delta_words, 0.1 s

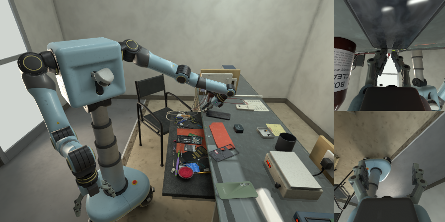R -271 633 417, -1 100 1, -76 0 -65, 104. L 255 636 1117, -61 76 23, -36 0 -93, 11. Camera 732, -1 49 87, 100 1 0

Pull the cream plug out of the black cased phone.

R right 0 L left 1 down 3 away 2 tipaway 0 close 11
